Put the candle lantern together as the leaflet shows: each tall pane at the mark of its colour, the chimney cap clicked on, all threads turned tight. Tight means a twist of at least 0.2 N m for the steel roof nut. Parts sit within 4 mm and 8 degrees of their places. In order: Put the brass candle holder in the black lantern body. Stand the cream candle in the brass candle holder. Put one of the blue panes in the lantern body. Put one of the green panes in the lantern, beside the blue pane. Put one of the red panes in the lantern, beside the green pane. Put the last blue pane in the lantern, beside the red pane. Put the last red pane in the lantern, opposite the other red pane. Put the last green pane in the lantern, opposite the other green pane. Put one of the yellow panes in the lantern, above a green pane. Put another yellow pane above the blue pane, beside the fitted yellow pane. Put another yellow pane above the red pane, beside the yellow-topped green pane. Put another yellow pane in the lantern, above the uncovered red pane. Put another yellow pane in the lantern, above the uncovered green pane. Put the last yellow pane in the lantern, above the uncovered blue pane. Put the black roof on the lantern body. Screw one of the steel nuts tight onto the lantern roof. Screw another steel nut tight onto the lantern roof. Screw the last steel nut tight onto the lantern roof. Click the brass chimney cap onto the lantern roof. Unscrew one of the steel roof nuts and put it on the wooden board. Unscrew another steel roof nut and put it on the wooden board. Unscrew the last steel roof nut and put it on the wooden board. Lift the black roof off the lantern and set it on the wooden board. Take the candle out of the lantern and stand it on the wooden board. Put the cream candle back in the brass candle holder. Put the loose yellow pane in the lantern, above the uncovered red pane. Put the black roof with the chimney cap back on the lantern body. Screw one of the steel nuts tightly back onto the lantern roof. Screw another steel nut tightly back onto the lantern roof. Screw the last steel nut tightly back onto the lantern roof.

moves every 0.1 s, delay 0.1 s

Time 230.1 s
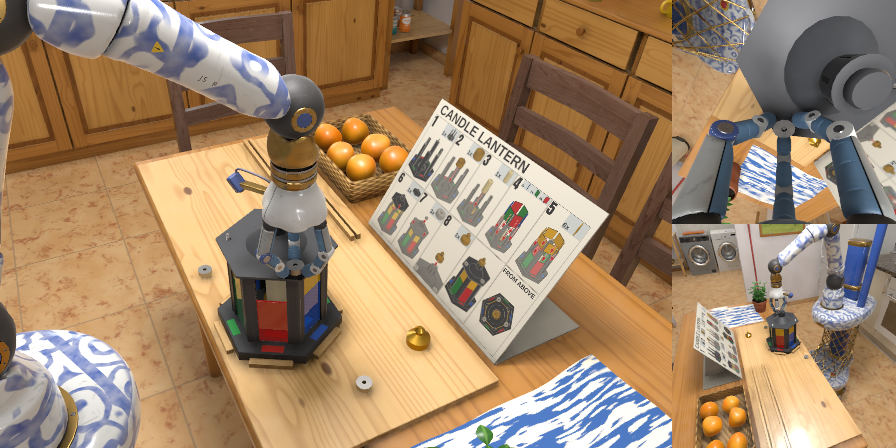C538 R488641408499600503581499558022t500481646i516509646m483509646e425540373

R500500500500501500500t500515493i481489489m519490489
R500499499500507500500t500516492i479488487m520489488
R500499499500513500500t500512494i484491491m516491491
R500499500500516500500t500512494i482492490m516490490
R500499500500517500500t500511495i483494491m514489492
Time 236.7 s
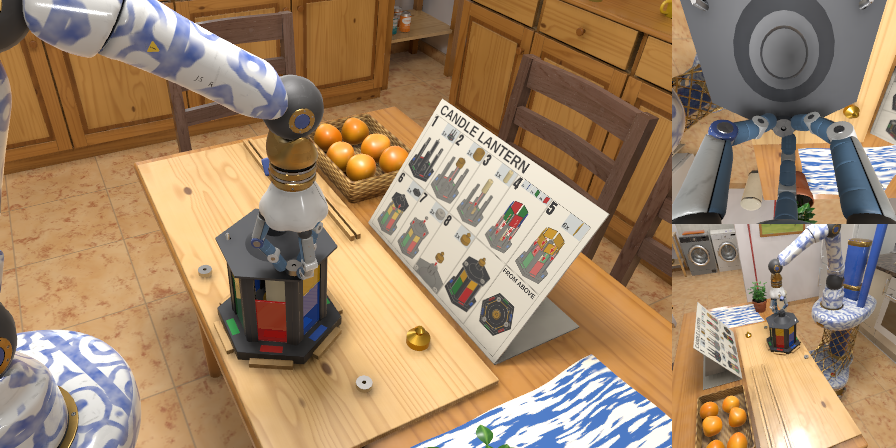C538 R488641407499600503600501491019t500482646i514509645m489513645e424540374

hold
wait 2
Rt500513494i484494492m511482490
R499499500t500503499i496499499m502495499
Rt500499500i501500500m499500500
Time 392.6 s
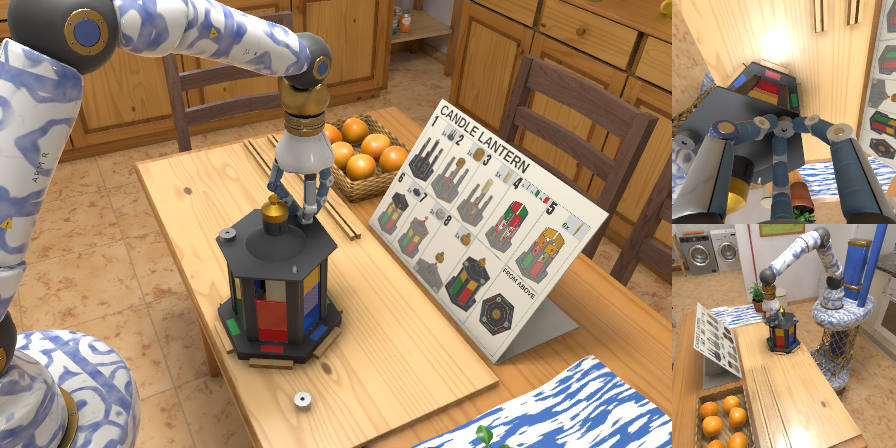C538 R489641440499600498598501479019t500484645i512513645m482504645e436551387

R500500500500474502500i480476482m532495482
R500500500499469503500i481474482
R500500500498465504500
R500500500498461505500t500521489i482475482m528489482
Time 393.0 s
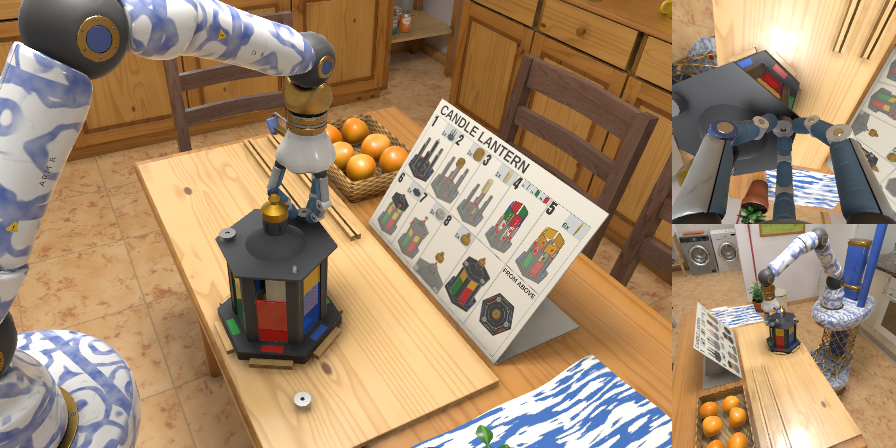C538 R490641440497600496598504521018t500482645i511511645m487510645e438551387

R499500501499455506500i479476481m525486482
R499500501501450506500t500522488i478479481m521485484
R498500501502448506500t500521488m517484486
R498500500503447505500i477482482m515484488
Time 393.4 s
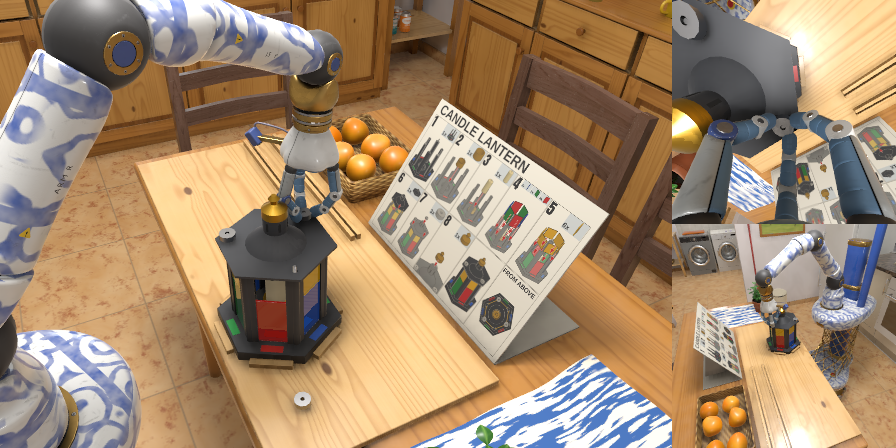C538 R490641440494599492560510579018t500481646i515507645m492512643e443554386

R498500500504447505500t500521489i477483483m514483489
R498500499504448505500
R498500499503448505500
R499500499503448505500m514482488
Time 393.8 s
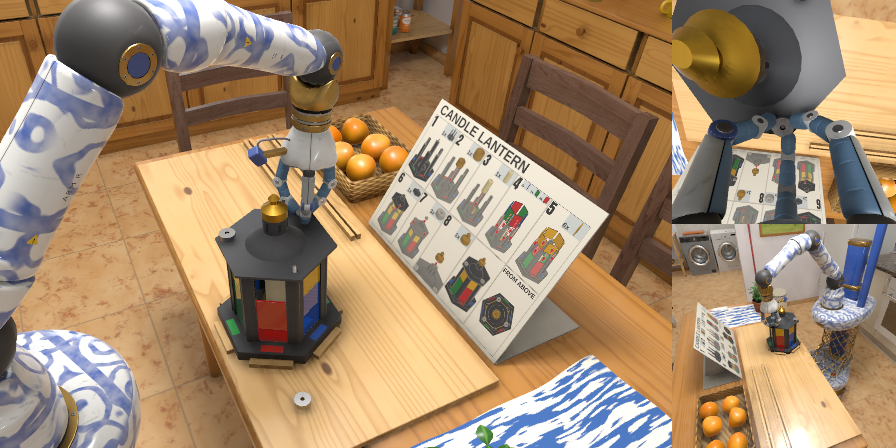C538 R490641440494599492484507598017t500481646i515507645m491511644e447554384

R499500499504447505500
R499500499504447505500m513482489
R500500499504448505500i479482484m513482489
R500500499504448505500m512482489
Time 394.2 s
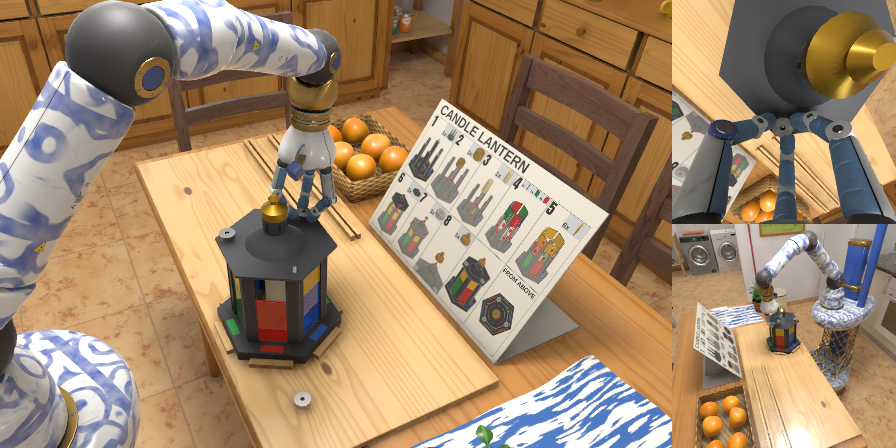C538 R489640440494599491417500556018t500481646i515508646m490511644e450555381

R500500500504448505500
R501500500504448505500t500516492i483487488m511490492
R501500500504447505500t500505498i494495497m504495498
R501500501504451505500t500499500i501500500m500499500
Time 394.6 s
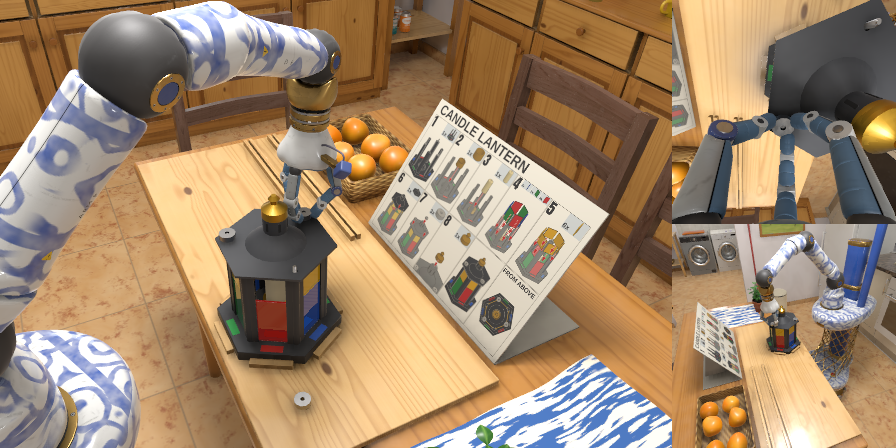C538 R489640440494599491402492480018t500482645i515509646m489512644e454556378

R500500501503470503500t500498500m499500500
R500499501t500497500i502499499m499500499
R500497501500499500500i501499499m499500499
R501495500500504500500
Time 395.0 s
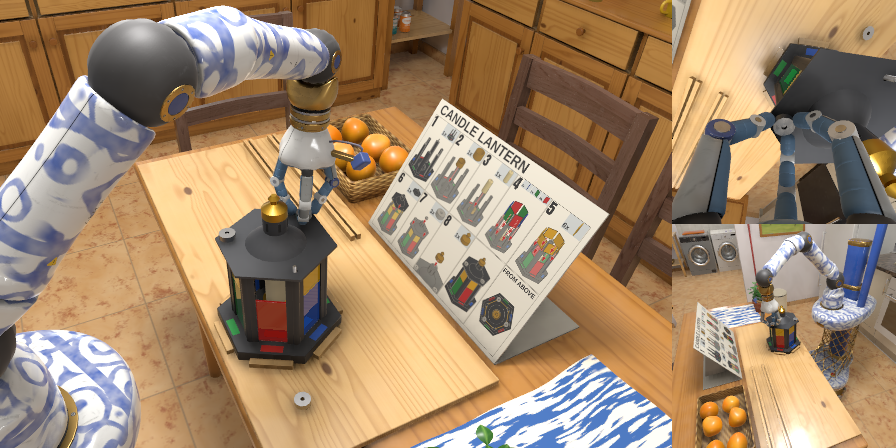C538 R489640440494599492417490445024t500479646i518511647m488513645e457557376

R501494500499523499500t500501500
R500494499498544499500t500501500
R499497500497552498500t500500501i502501500m496500501
R500499499496553496500t500498501i501501501m494498502
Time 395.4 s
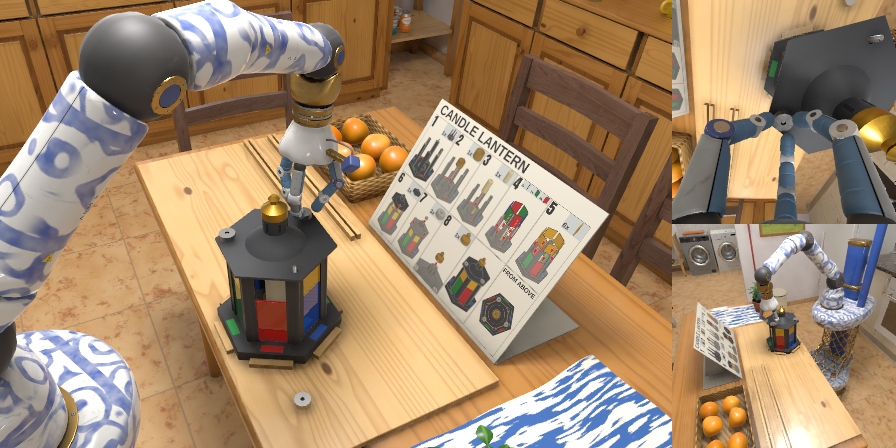C538 R489638440492599493401491487023t500479646i518510646m487512644e455556376

R500500500495554495500t500499501
R500500500493554494500
R500500500494553495500
R500500500495553495500
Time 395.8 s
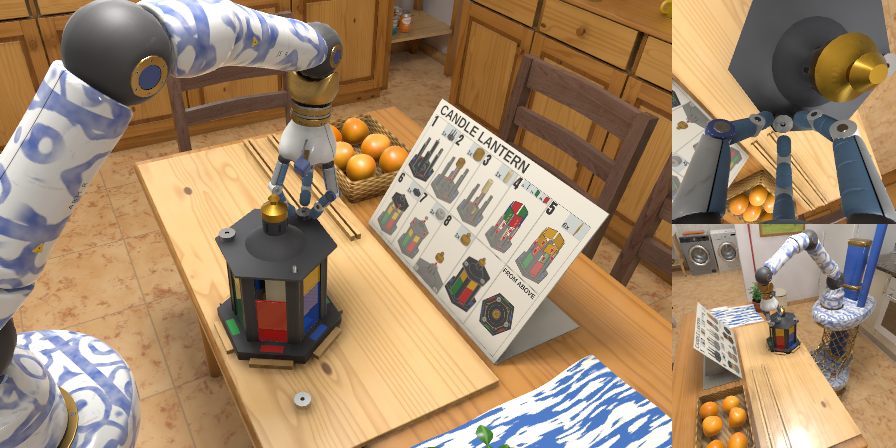C538 R489638440494599492423501564027t500478647i519511647m482510646e450554380

R500499499496554495500
R500499500496554495500
R500500500496553496500
R500500500496553496500
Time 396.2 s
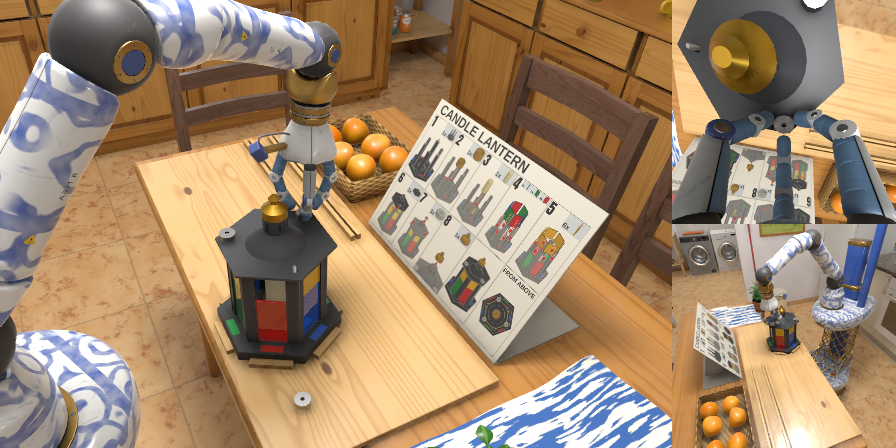C538 R489638440494599491495508600027t500478647i519511647m482510646e446553383

R500500500496553495500
R500500500496554495500
R500500500496554495500
R500500500496553495500
